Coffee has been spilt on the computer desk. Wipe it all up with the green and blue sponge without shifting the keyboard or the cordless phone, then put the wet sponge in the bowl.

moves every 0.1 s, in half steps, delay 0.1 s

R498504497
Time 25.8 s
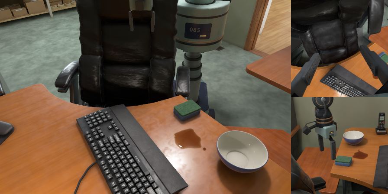C539 R491597487500600500599500485080e529473542

R503508493498502501500
R511514485497506502500
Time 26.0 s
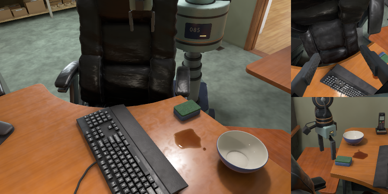C539 R491597486500600500599500485080e529473542

R527526469493512505500
R544538452490518507500
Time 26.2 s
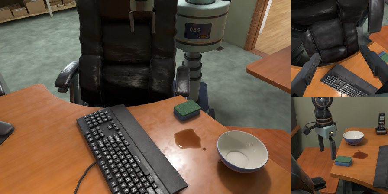C539 R493598485498600498598501482080e530474541

R561552434486526508500
R573562423483532510500
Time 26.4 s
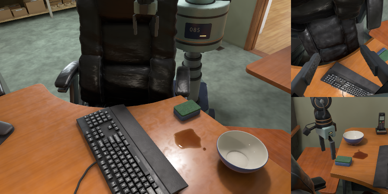C539 R498602480496600495597503476080e533475537

R580568416479534512500
R583570414479536515500
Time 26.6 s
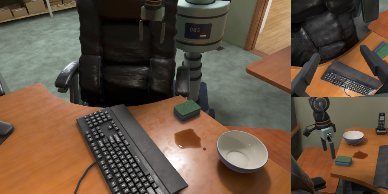C539 R504608473492599490594504466080e538477532

R584568411479536515500
R584568411479536515500
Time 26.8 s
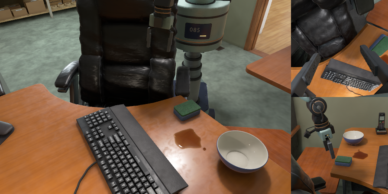C539 R512613465486598485589506456080e545480524

R583568414478536513500
R583568414478536513500
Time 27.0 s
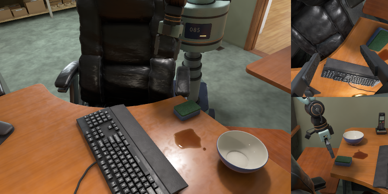C539 R519619458480596481584507446080e555484517

R583568414478536513500
R582568415479536515500
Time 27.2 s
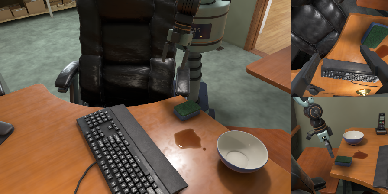C539 R526624451474594478577506437080e567491510

R582568415479536515500
R583568414479536515500
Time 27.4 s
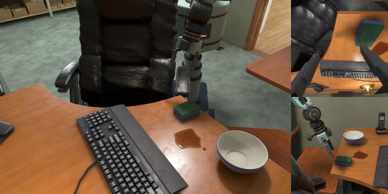C539 R532630444468591475570505428080e581499505

R580564419480534514500
R574558425481530511500
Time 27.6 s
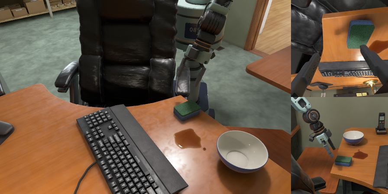C539 R539635437461588474562504421080e595509501

R560548440484524509500
R545536456489518508500
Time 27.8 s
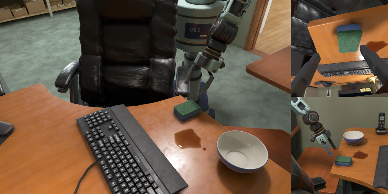C539 R545639431457586473555501417080e606519501

R525524473493512505500
hold
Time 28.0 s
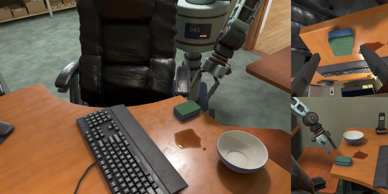C539 R548641428454584472552500414080e611525501

hold
hold
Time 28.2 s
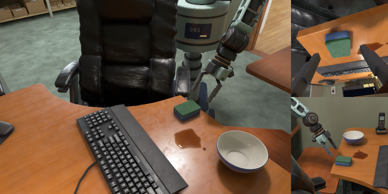C539 R549642428453584472551500414080e612526501

R497504500500500500500
hold
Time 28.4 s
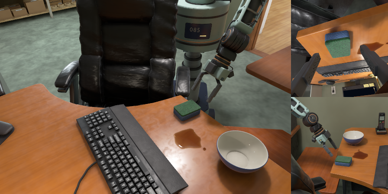C539 R549642428453584472551500414080e612526501

R496506498498500501500
R489512495496500505500
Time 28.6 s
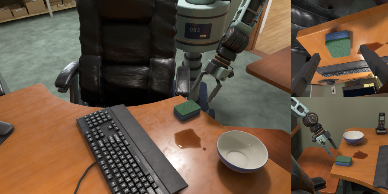C539 R549642428453584472551500414080e612526501

R480520489494502512500
R466532483489504520500
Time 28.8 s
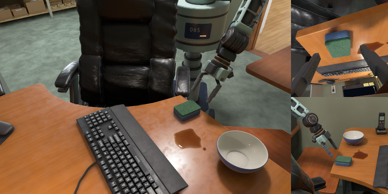C539 R547643427451582471550500414080e614529501

R457544477487504524500
R454554476488502521500
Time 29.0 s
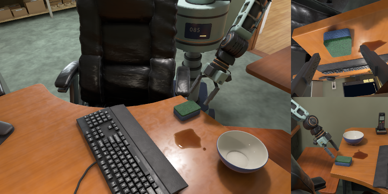C539 R544646426445578469549500413080e618537501

R459560477492502513500
R467556482
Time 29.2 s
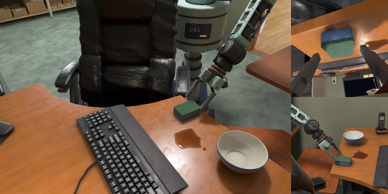C539 R541651424441574467549500413080e619546501

R475550486
R484534492
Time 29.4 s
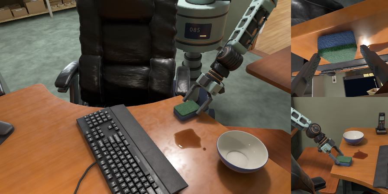C539 R538655423440573467548500412080e617551500

hold
hold
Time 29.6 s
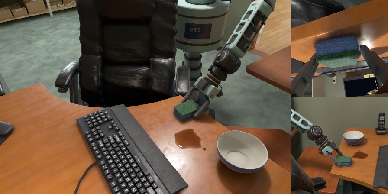C539 R537657422440573467548500412080e617553499

hold
hold
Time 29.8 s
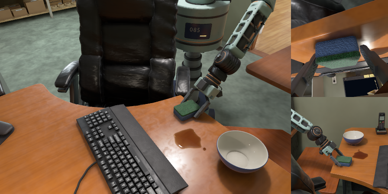C539 R538657422440573467548500412080e617553499

hold
hold
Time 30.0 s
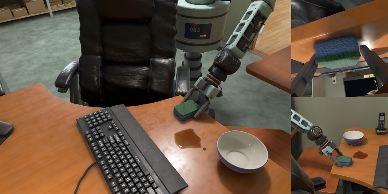C539 R538657422440573467548500412080e617553499

R496506498
hold
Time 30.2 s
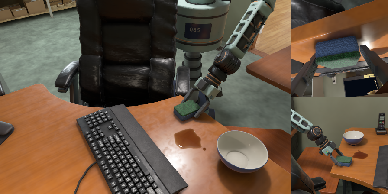C539 R538657422440573467548500412080e617553499

hold
hold
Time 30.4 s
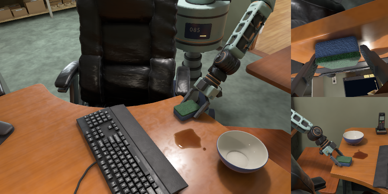C539 R537657422440573467548500412080e616553499

R497504500500500500460
R496504498500500500460
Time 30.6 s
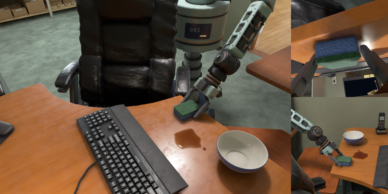C539 R537657422440573467548500412080e616553499

R497504500500500500460
hold
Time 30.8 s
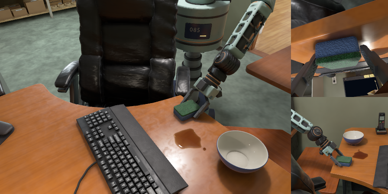C539 R537657422440573467548500413080e616554499

R499502498
R499502498500500500460
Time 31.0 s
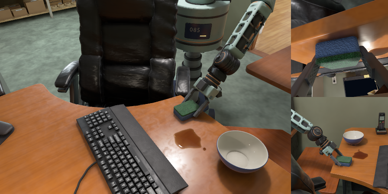C539 R537657422440573467548500412063e616554499

R499504498500500500490
R499504498500500500490
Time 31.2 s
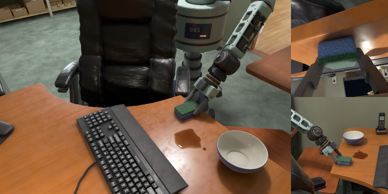C539 R537657422440573467548500413047e617553499

R499504498500500500490
R498504497500500500490
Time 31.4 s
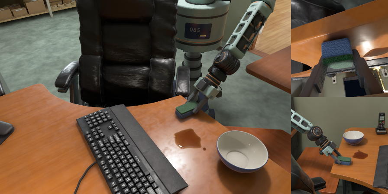C539 R537657422440573467548500413053e617554499

R497504500500500500460
R497504500500500500490
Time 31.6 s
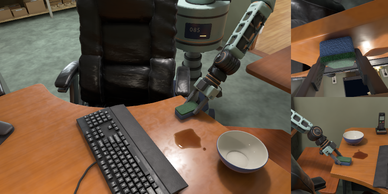C539 R537657422440573467548500413045e617554499

R497504500500500500490
R499504498500500500490
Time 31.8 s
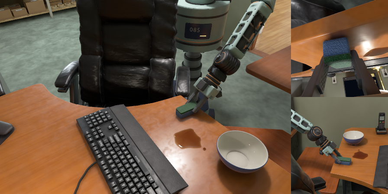C539 R537657422440573467548500413032e617554499

R499504498502500499490
R499504498502500499490
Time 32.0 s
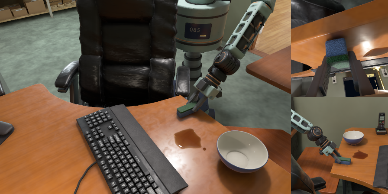C539 R537657422440573467548500412035e617554499

R499504498502500499490
R496504498500500500490
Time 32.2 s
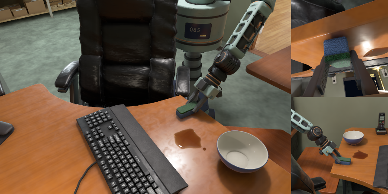C539 R537657422440573467548500412031e616554499

R498504501500500500490
R500502503499500498490
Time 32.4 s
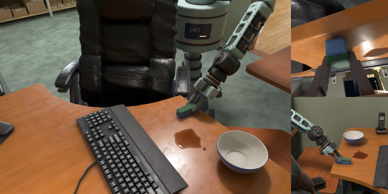C539 R537657423440573467548500413029e617554499

R498504497500500500490
R497504495500500500490
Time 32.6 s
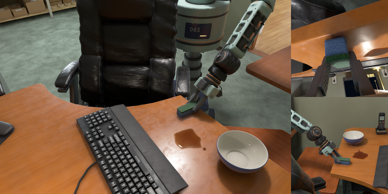C539 R538657423440573467548500413031e617553500

R497502495500500500490
R495500493500500500490
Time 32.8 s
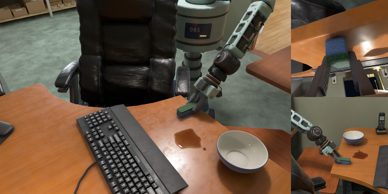C539 R537657422440573467548500413029e617554499

R491490487500498500490
R485480479500494500490
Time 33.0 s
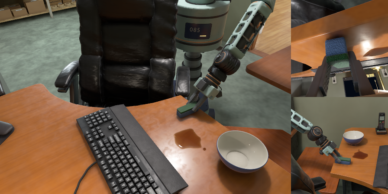C539 R537657421440573467549500413029e616553499

R477474465500486500490
R473478455502474499500
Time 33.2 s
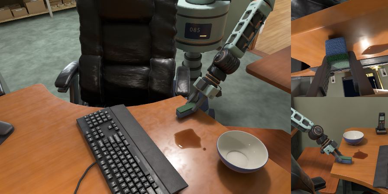C539 R535654419441573465551500414029e614551498

R472488446502464499500
R472496444499458498500
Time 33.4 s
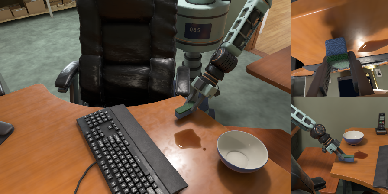C539 R533652415445573460559500419028e608547496

R473502445499456498500
R476502446499454498500
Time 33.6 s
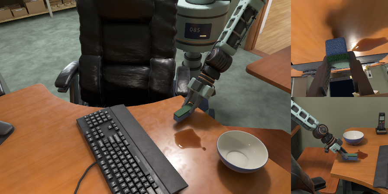C539 R531652410450573453568500427028e600544493

R476502446500454500500
R476504446500456500500
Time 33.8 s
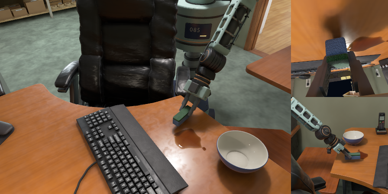C539 R529652406457573447578500437028e591541491

R477514447500458500500
R478526455499464498500
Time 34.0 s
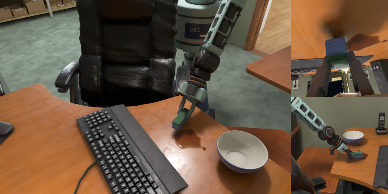C539 R527653402464573442585500447028e581540490

R482536464499476498500
R485538476
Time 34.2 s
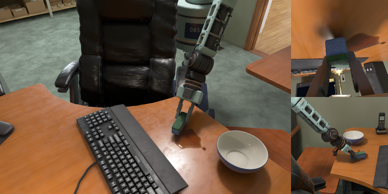C539 R525655398469573439589500455028e573541489

R494530487
R495518493500498500500
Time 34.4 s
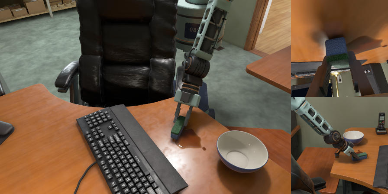C539 R525658397470573438590500456028e570544489

hold
hold
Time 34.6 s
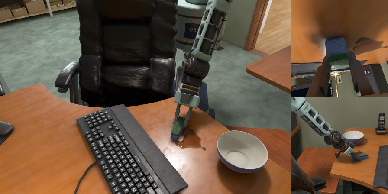C539 R525658397471573438590500457028e570544489

R500510497
R511508492
